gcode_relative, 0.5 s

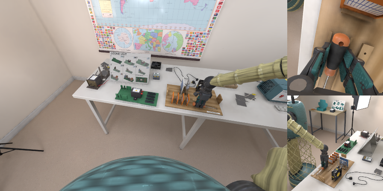R 681 -501 36, -1 -3 -100, 96 -27 -1, 32. Camera 131 -6 731, 70 -4 -72, -5 -100 0

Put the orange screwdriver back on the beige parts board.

G91 G1 X0.3 Y0.4 Z-2.1 A0.6 B-0.2 C0.0 S28.3
